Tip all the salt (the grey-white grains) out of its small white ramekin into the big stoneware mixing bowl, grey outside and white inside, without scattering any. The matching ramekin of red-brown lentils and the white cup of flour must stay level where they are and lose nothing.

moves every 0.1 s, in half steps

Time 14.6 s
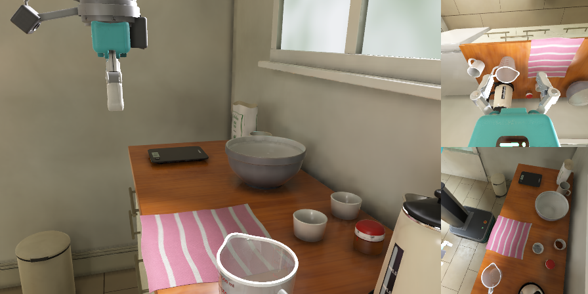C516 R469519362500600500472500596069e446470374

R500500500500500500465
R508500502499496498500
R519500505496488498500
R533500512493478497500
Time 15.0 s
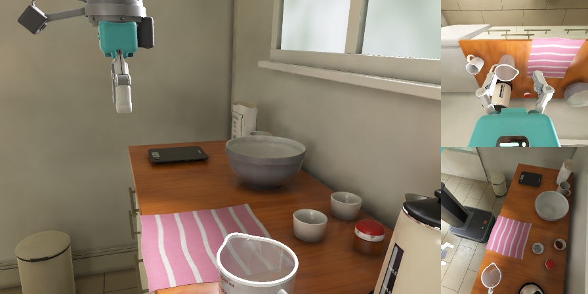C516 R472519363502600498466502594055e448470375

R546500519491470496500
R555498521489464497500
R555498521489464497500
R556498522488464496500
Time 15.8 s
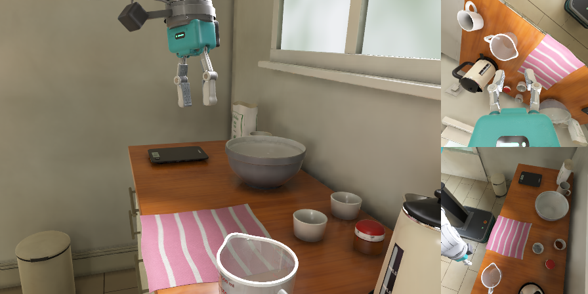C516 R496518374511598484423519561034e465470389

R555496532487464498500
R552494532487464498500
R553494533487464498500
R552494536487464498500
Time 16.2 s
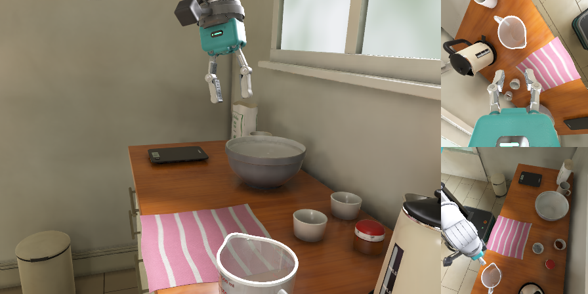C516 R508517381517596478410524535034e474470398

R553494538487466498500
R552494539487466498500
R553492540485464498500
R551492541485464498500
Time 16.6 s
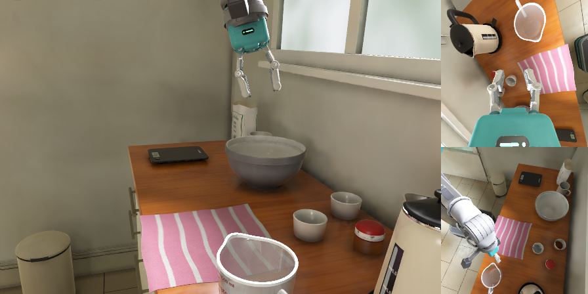C516 R518516389524593473404527510034e481470407

R550492544486466499500
R549492545486466499500
R550492547484466500500
R549490550484466500500
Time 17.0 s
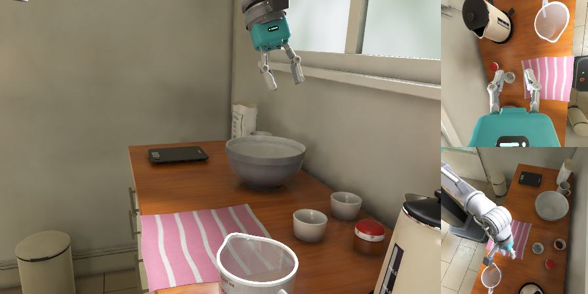C516 R531514400532590469406526478034e489470418

R547490551484466500500
R546490552483466499500
R546490552484466500500
R546490556484466500500
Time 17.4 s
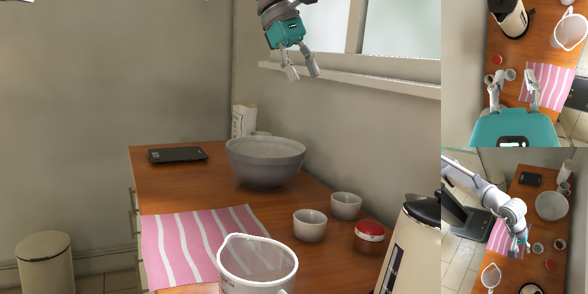C516 R541512412540586467415521451034e495470429

R544490557483466499500
R543488558481466500500
R543488558481466500500
R542488561481468500500
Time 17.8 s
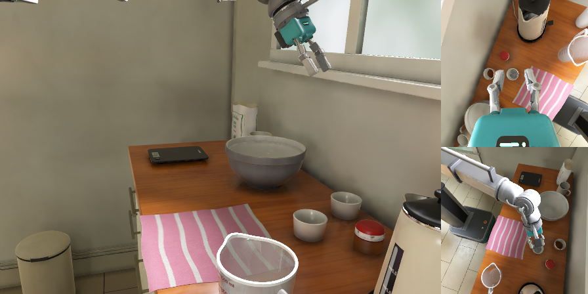C516 R551510425549581467431512429034e501470440

R541488564481468500500
R538488566481468500500
R538488566481468500500
R534488559481470500500
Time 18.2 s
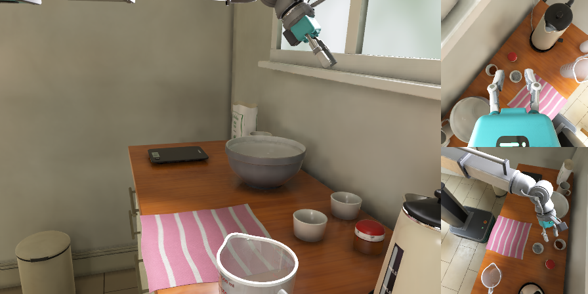C516 R559508440557576468450500413034e506470453

R528490553485474498500
R521492541488482500500
R514494531491486501500
R509496518495492499500
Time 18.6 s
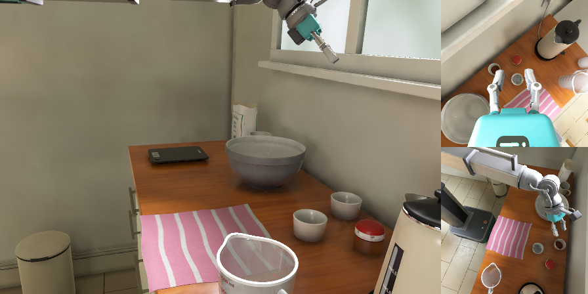C516 R564506448561573469463492408034e508470461

R501498506
hold
hold
R500500500
R500502500
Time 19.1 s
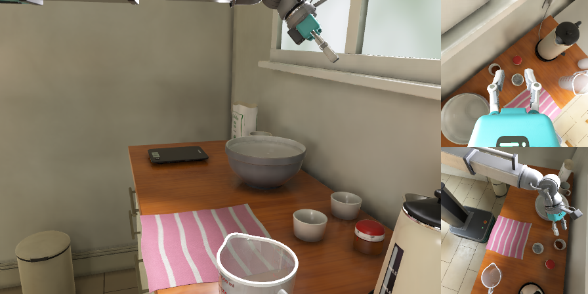C516 R564506449561573469463492408034e508470461

R500508500
R500516500e501516497
R500524500e501522497
R500530500e501530497
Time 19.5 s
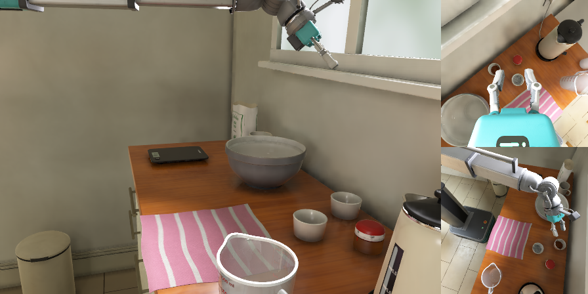C516 R564510449561573469463492408034e508474461

R500538500e501536497
R500544500e502542499
R500552500e503544498
R499558498e505544497
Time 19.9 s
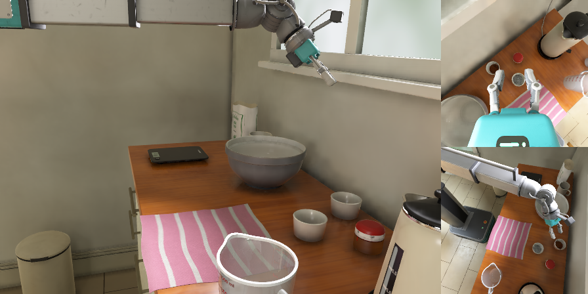C516 R564519449561573469463492408034e508483461

R499556498e505542497
R500550500e502542499
R500550500e500542500
R500550500e500542500
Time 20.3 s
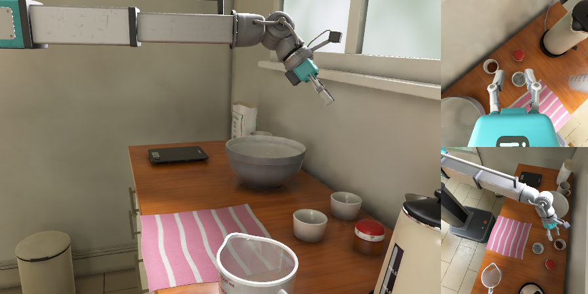C516 R564530449560574470463493408034e509493461

R500550500e500542500
R500550500e500542500
R498550501e500542500
R498550501e500542500
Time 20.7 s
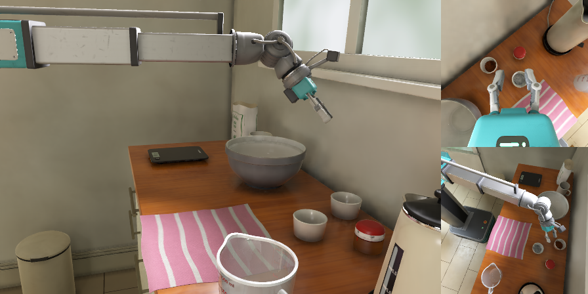C516 R564540449560574470463493408034e509503461

R500552500e502542499
R500552500e502542499
R500552500e501542497
R500550500e501542497
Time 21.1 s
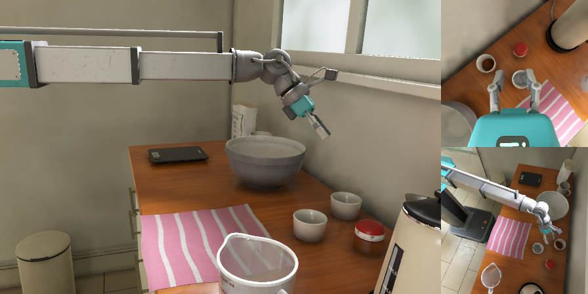C516 R564550449560574470463493407034e509513461

R500550500e501542497
R500550500e499542498
R500554500e502542499
R500552500e501542497
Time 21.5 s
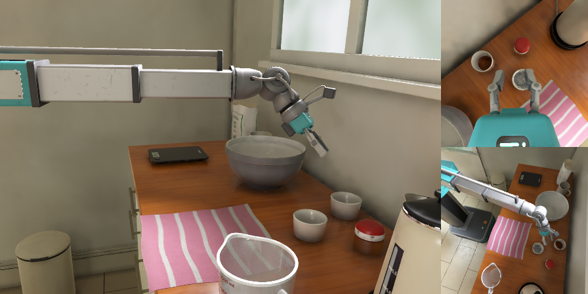C516 R564561449560574470463493407034e509523461

R499552498e499542498
R497552499e499542498
R498550501e500542500
R500550500e502542499
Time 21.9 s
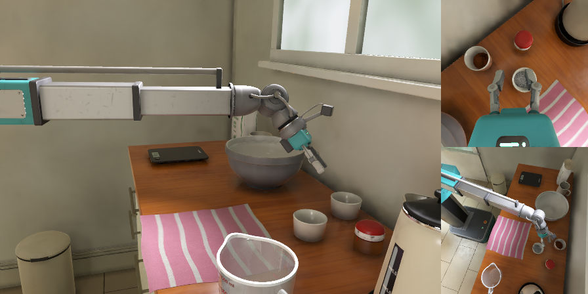C516 R564570449560574470463493407034e509533461

R500550500e502542499
R500552500e502542499
R500550500e502542499
R500544500e498542501
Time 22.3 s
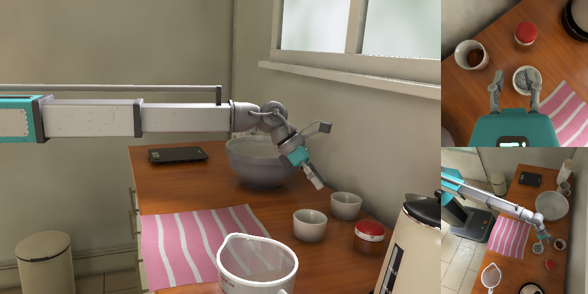C516 R564580448560574470463493408034e509543461

R500536500e496542500
R500526500e497530499
R500516500e500516500
hold
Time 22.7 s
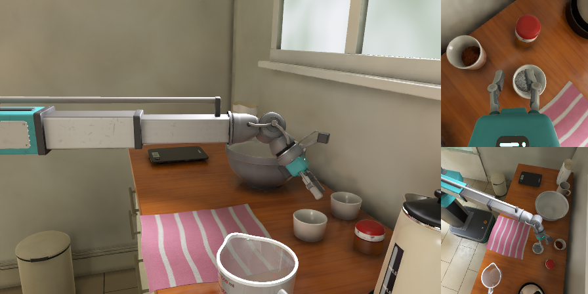C516 R564586449561573469463492408034e508550461

hold
hold
R500506500e499506498
R500520500e499520498
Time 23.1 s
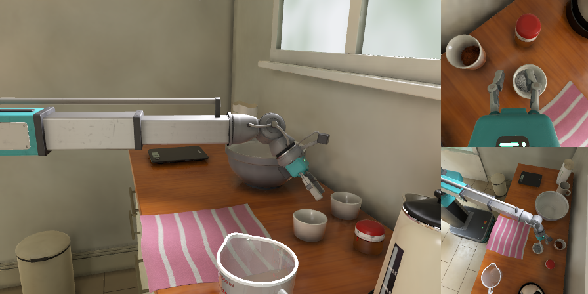C516 R564586449561573469463492408034e508550461

R500538500e501534497
R500550500e501544497
R500556500e503544498
R498556501e503544498
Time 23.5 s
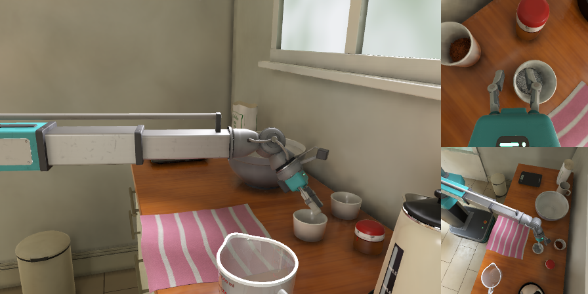C516 R564597449560574470463493408034e509559461

R497548499e499542498
R499536498e496542500
R500518500
hold
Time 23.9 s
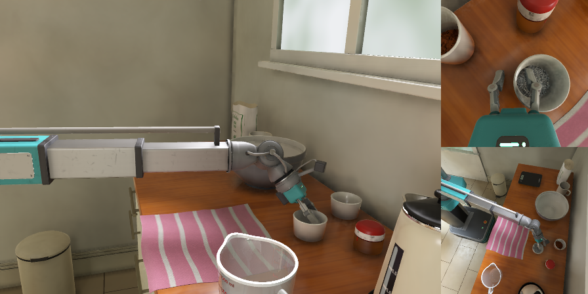C516 R564603449561573469463492408034e508568461

hold
hold
hold
R493500500500498500490
R486500499500498500465
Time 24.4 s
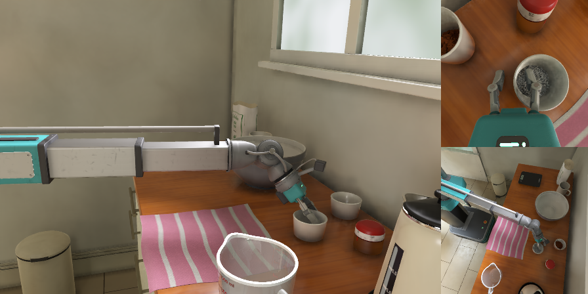C516 R563603449561573470463492407033e508567461

R487500498500500500500
hold
hold
hold
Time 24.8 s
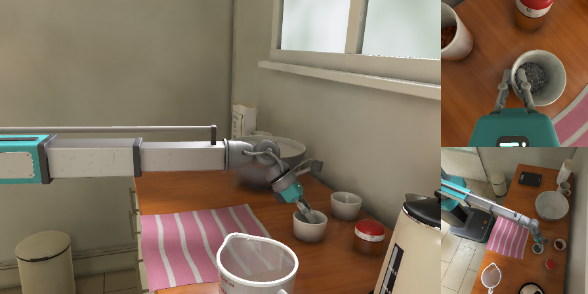C516 R562603448561573470463492407007e506567461

hold
hold
hold
hold
hold
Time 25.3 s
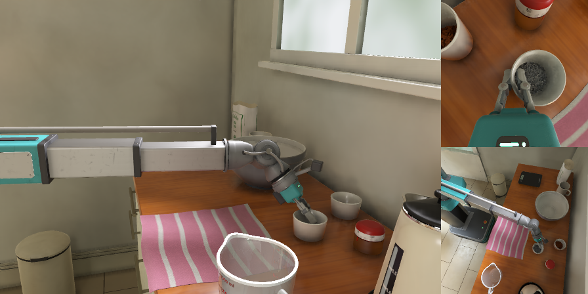C516 R562603448561573469463492407006e506567461

R500496500
R500488500e500488500
R500476500e500476500
R500462500e500466500
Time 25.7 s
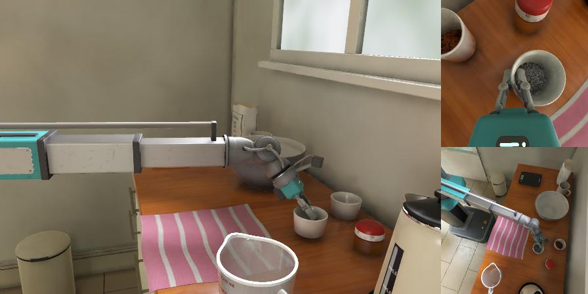C516 R562599448561573470463493407006e506565461

R500450500e497458502
R498440501e495456503
R498442501e495456503
R500446500e498458501
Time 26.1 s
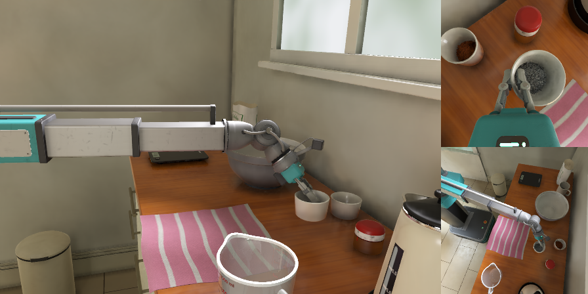C516 R562588449563571469463492407006e505555462

R500448500e500458500
R499448498e500458500
R499446498e498458501
R500448500e500458500
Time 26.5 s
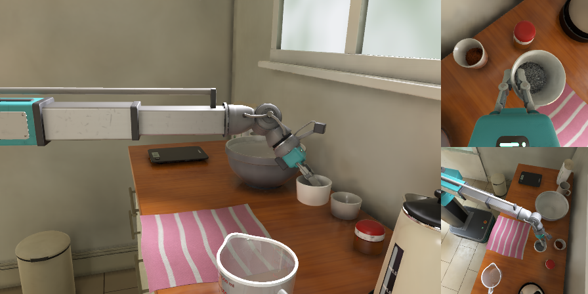C516 R562578448563571469463492407006e505545461

R500448500e498458501
R500448500e498458501
R500448500e498458501
R498450501e500458500
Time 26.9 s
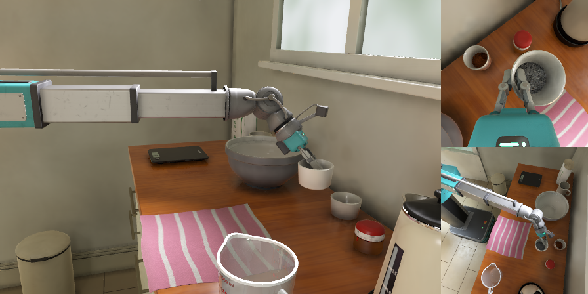C516 R562568449563572469463492407006e506535461

R498460501e502458499
R499472498e503470498
hold
hold
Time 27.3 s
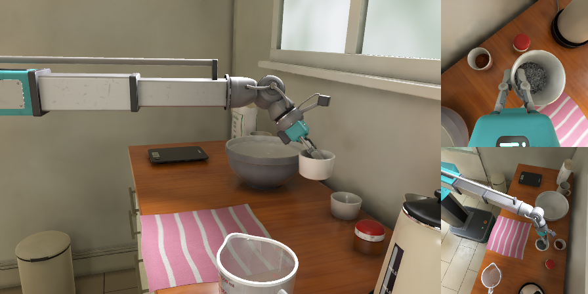C516 R562564448561573470463493407006e506528461

hold
hold
R496498516500502500500
R492498533
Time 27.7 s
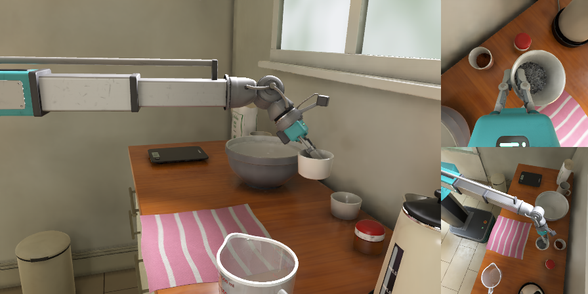C516 R561564451561573469462493408006e506528462

R489498551500504500500
R488498566500506500500
R486498584498508501500
R481500599498508501500
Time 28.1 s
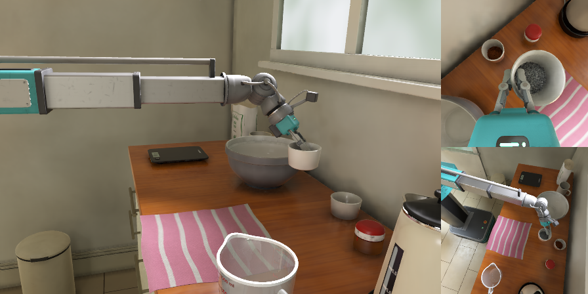C516 R558564467560573466458492410006e504528476

R479498604500508500500
R479498604500508500500
R481500603500508500500
R481500603500506500500
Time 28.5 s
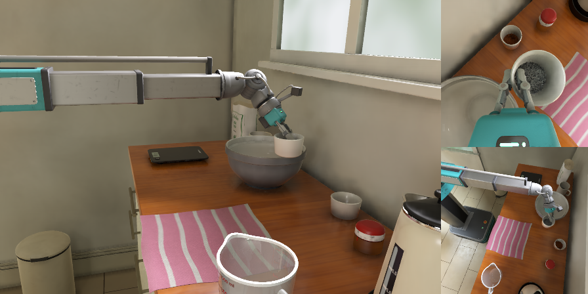C516 R554564490558573462452492412006e501528498

R479500604500506500500
R479498604500506500500
R481500603500506500500
R480500601501508502500
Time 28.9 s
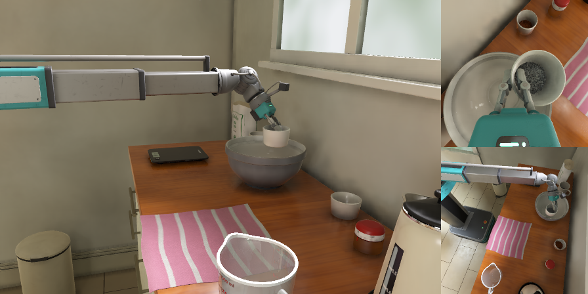C516 R549564513556573460448492415006e499528520

R479506604505508504500
R480512601510506508500
R486522584517506513500
R491530562526508519500
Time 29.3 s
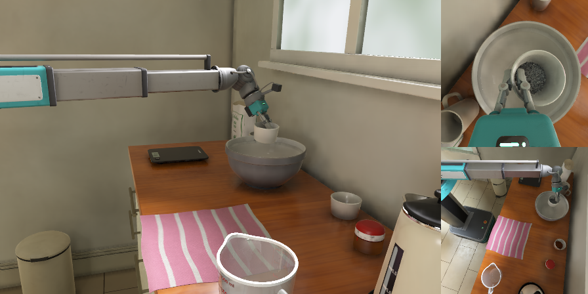C516 R546568534548580464444496417006e499528538

R495532534531506523500
R498530513531504523500
R500526500531504523500
R501522495531504523500
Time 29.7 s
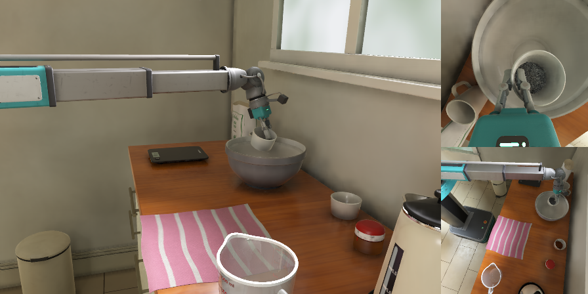C516 R545574537531593483440505420006e506528535

R503516493531504521500
R501512495531504521500
R502508496532502522500
R502504496531502521500
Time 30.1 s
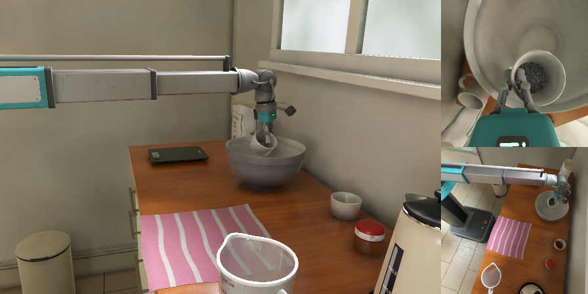C516 R546576536515599506437514424006e513528525

R502498496531502521500
R501494497531502521500
R501490497531502521500
R498484501531502521500
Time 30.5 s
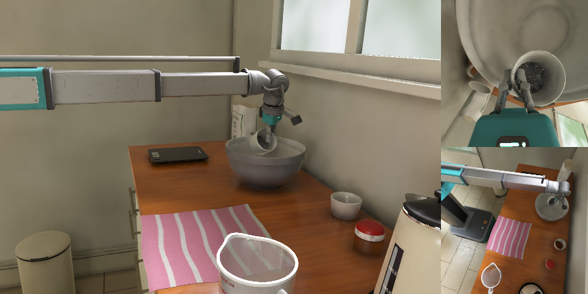C516 R546575535501596529433522429006e521528514

R499480503531502521500
R498476504531502521500
R497472502532502522500
R496468505534502521500
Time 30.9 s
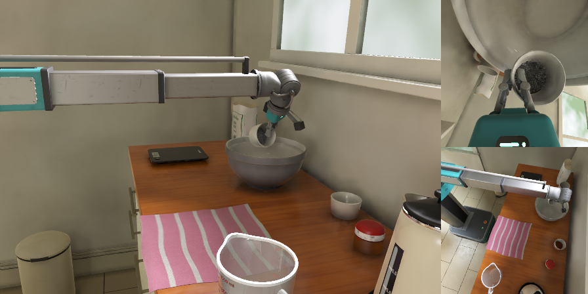C516 R546569536486585552428527437006e527528505

R497464507533500520500
R496460505531500521500
R496456505530500519500
R496456505529500517500
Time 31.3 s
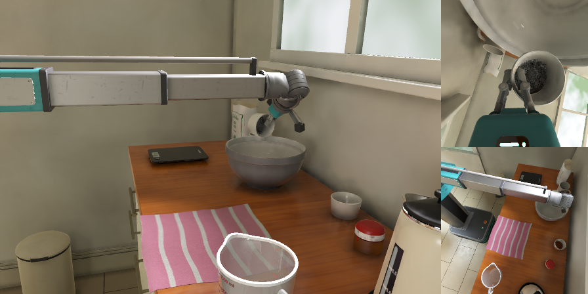C516 R545561537476567570423531444006e531528498

R498458504527500517500
R497462502525500515500
R497464502523500514500
R498462501523500514500
